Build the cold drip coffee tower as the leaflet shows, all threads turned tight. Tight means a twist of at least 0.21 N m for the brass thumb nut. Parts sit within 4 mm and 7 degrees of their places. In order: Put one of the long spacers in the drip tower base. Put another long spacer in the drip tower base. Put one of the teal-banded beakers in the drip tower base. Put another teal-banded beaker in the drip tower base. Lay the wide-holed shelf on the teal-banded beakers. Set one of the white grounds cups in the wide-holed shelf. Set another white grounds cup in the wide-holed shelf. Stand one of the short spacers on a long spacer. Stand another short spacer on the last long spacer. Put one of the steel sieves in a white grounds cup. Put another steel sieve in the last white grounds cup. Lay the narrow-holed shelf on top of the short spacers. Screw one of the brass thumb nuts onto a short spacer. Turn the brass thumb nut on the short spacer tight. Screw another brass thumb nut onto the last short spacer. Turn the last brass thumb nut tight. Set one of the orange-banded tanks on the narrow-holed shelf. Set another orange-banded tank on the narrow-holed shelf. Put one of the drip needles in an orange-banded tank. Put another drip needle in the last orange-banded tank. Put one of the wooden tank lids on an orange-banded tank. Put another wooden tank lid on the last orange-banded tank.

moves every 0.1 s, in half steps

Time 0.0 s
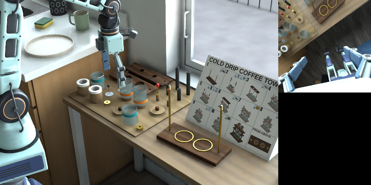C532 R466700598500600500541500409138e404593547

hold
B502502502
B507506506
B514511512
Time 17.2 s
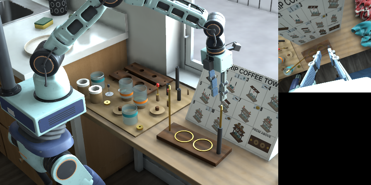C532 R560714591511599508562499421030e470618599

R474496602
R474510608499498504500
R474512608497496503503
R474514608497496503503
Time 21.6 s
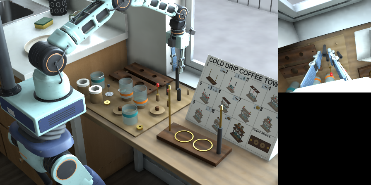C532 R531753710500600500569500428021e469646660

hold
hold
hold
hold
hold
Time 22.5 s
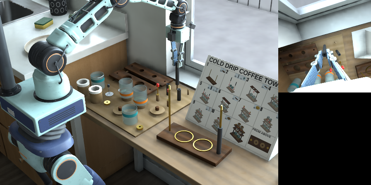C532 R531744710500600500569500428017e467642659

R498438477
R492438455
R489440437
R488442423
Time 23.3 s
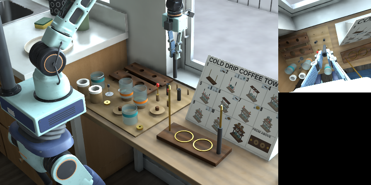C532 R526718679500600501569500428017e457615640

R486446409
R486444406
R486444406
R486446406
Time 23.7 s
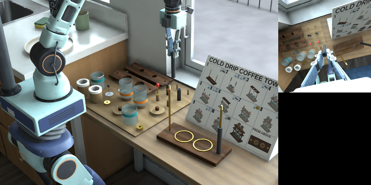C532 R523706659500600501569500428017e448605628

R485446411
R485444411
R486446409
R487448407
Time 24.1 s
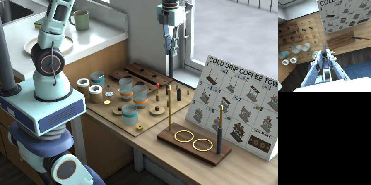C532 R520694638500600501569500428017e439598618

R486454409
R487464417
R491490441
R495514468
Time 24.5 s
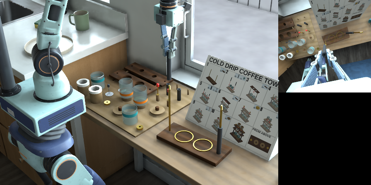C532 R517689623500600501569501428017e433595613

R499520486
R501514496498500499500
R500510500
hold
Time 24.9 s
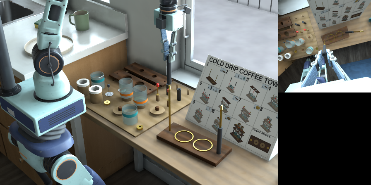C532 R517692622500600500569500428017e434595613

R500502500
hold
hold
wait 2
R500502500
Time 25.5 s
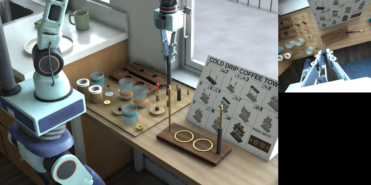C532 R517692622500600500569500428017e434595613

R502506501
R502510501
R500512500
R498512499
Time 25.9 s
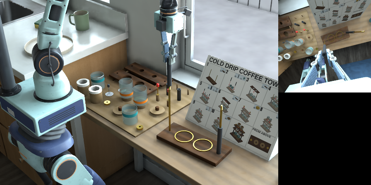C532 R517694622500600500569500428017e435596613

R500510500
hold
R500502500
hold
hold
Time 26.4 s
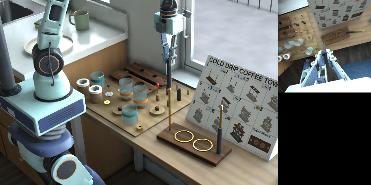C532 R517695622500600500569500428017e435596613

R500520500
R500542500
R500556500
R500562500
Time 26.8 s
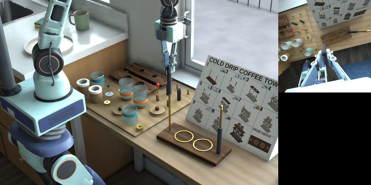C532 R517705622500600500569500428017e438597614

R500566500
R500566500
R500566500
R500566500
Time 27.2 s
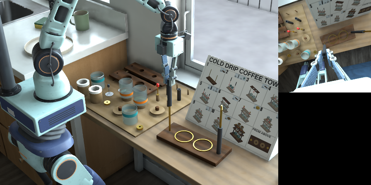C532 R517719622500600500569500428017e444600615

R498566499
R498566499
R500566500
R500566500
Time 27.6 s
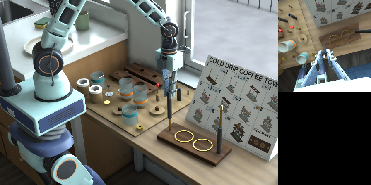C532 R517734622500600500569500428017e452604617

R500564500
R500562500
R498554499
R498542499
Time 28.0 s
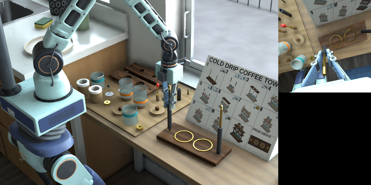C532 R517747622500600500569500428017e460610618

R500526500
R500514500
hold
hold
R500500500
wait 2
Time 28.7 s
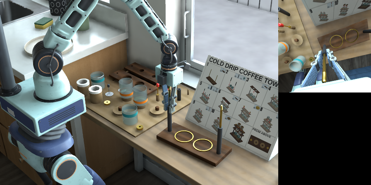C532 R517750622500600500569500428017e462611619

hold
R500500500500500500513
hold
hold
hold
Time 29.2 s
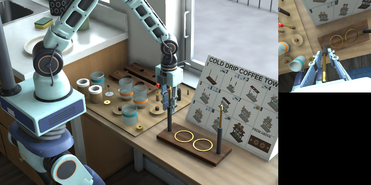C532 R517750622500600500569500428030e462611619

hold
hold
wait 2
R500478500
R500454500
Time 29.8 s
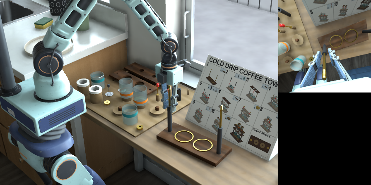C532 R517746622500600500569500428030e461610619

R498424499
R500404500
R500392500
R497394503500500500506
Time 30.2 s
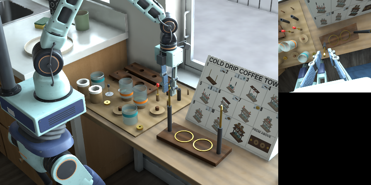C532 R517725622501600500569499428030e449602616

R488410521
R475430544500498503518
R459470567500494503500
R447512578499494502516
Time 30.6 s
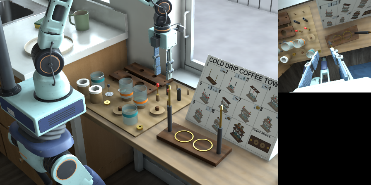C532 R510714633500600500571500430050e438597616

R439548569499494502500
R438570551500496500513
R435580535502496501500
R429580527502496501513
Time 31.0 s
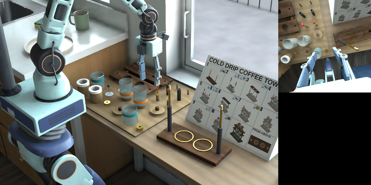C532 R496729643500600500574500432069e437598621

R426578518500496500500
R426574509500494500511
R426572502
R434568498502496501503
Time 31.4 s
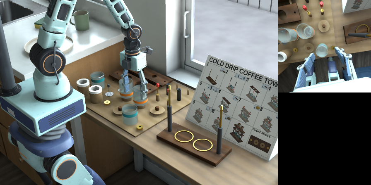C532 R480746645500600500576500435085e440600625

R456554498
R476540498
R488526498500500500500
R496514499
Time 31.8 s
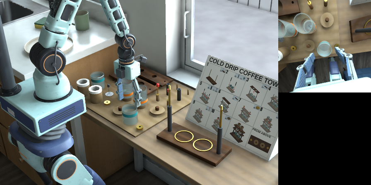C532 R475754645500600500576500436085e445603629

R500508500
hold
R502502501
hold
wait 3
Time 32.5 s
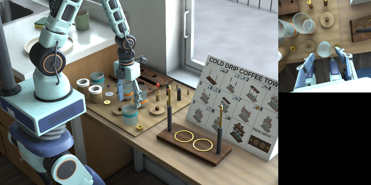C532 R475755645500600500576500435085e446604630

R500516500
R500532500
R500542500
R499544502
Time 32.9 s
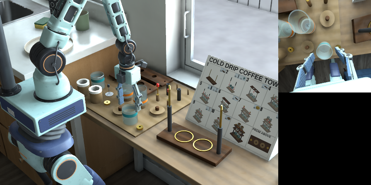C532 R475761645500600500576500435085e451607632

R499534502
R500524500
R500514500
R500508500
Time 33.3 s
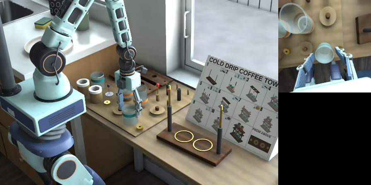C532 R475767645500600500576500436085e456612635

hold
hold
R500500500500500500471
hold
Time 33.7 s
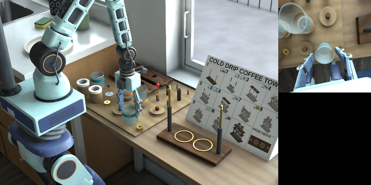C532 R475767645500600500576500436082e456612635

hold
hold
hold
hold
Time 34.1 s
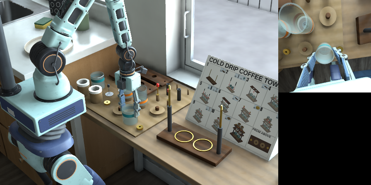C532 R475767645500600500576500436066e456612635

hold
hold
R501478498
R507454498500498500500
R525428497500496500500
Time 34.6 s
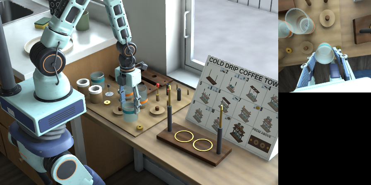C532 R476760645500600500577500436066e452608633

R542412496500494500500
R555406493500492500500
R559410494500490500500
R565412493500490500500
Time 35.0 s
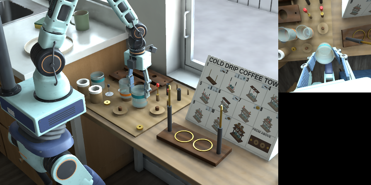C532 R488740644500600500581500441066e442600623

R563412492500490500500
R563410489500490500500
R561410488500490500500
R561412485498490499500
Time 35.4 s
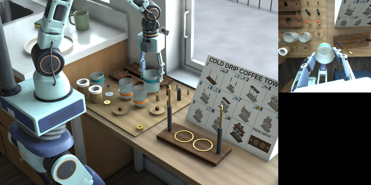C532 R502720641500600500585501448066e437597618

R559412481498490499500
R565418473500490500500
R573430467500488500500
R582460456500484500500
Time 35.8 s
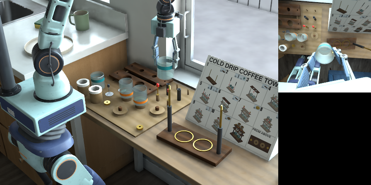C532 R517704635499600500590500456066e438597615

R588488442501482498500
R583508433501482498500
R576518428500484497500
R559546434500486497500
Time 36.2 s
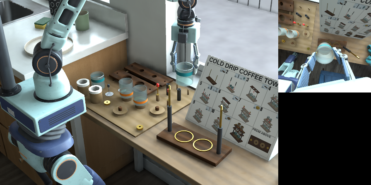C532 R534706620499600500595501468066e451603612

R543574440500488497500
R534588445498490499500
R530590447498492499500
R530590447500492497500
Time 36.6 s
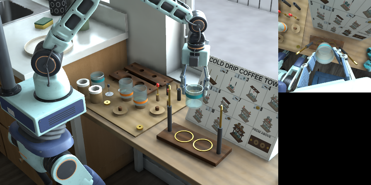C532 R542725608499600500597501475066e464612608

R530590447500492497500
R530592450498492499500
R528592456498492499500
R518592468501494498500
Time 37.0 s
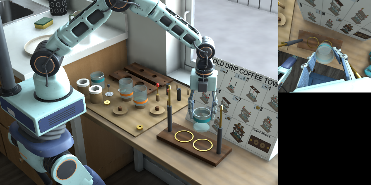C532 R548745597499600500598501481066e475623603

R511586480501496498500
R505566491
R503542500
R499524502
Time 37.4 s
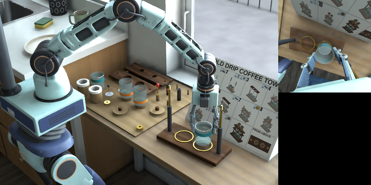C532 R549759595500600500598500482066e482632601

R499514502
R500506500
R500502500
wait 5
R498502499
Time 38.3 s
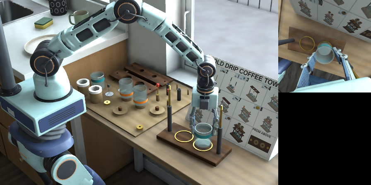C532 R549760595500600500598500482066e482633601

R498508499
R498510499
R500510500
R500510500
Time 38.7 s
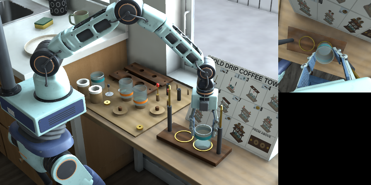C532 R549762595500600500598500482066e483634601

R500512500
R500510500
hold
hold
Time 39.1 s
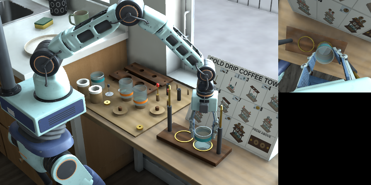C532 R549764595500600500598500482066e484635601

R498502499500500500513
hold
hold
hold
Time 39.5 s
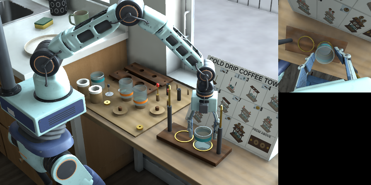C532 R549764595500600500598500482080e484635600

hold
hold
R502478501
R500452500
R497424503
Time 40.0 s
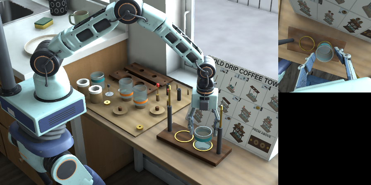C532 R549759595500600500598500482080e482632601

R494408508
R481400520500502500500
R468404533500504500500
R462408541499506502500
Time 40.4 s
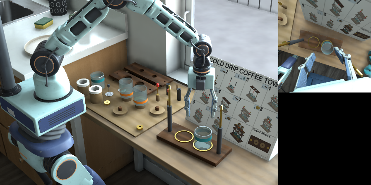C532 R545738599501600500598499481080e472619603

R461410545500508503500
R459414547500506503500
R454420550500506503500
R444444560500508503500
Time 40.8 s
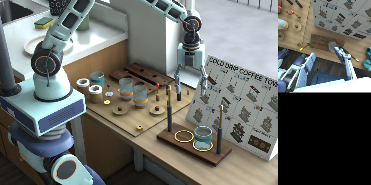C532 R536719610501600500597499476080e458607608

R435470571502510501503
R430490577500512500500
R427498580499512502500
R426504582500510503500
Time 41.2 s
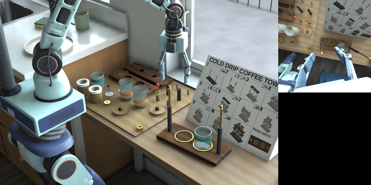C532 R520715626501600499595499467083e446600613

R427508580502510501500
R430514577502512501500
R429520579500512503500
R430526577500510503500
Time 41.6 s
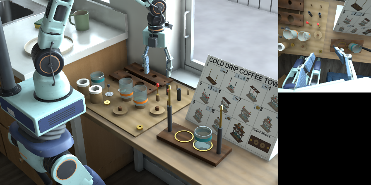C532 R505718644501600500591499459083e438597618

R431530575502510501500
R428532576502510501500
R428530576500510500500
R430530577500510500500
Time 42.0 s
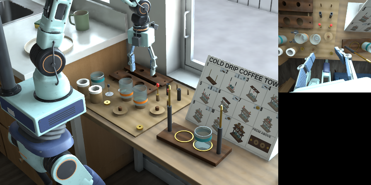C532 R489725660501600499588499452083e434597623

R431530575502512501500
R431532575502512501500
R431530575502510501500
R430530577502510501500
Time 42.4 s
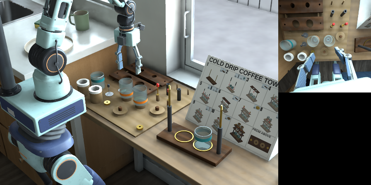C532 R474732677500600499583499445083e433599632

R430530577502510501503
R430530577502510501500
R430530577502512501500
R430532577500512500500
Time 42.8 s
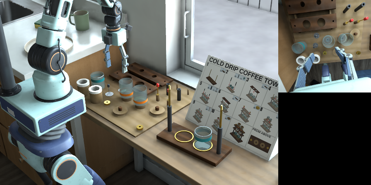C532 R459739694500600500578500438086e431603643

R430532577500510500500
R431530575502510501500
R431530575503510500500
R435534571503510500500
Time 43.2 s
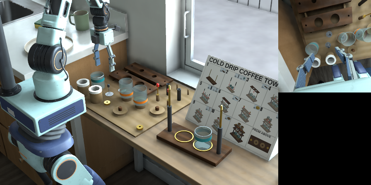C532 R443746711500600499573499432086e426609657

R442536561502508501500
R460534543502506501500
R477528525502504501500
R488518511
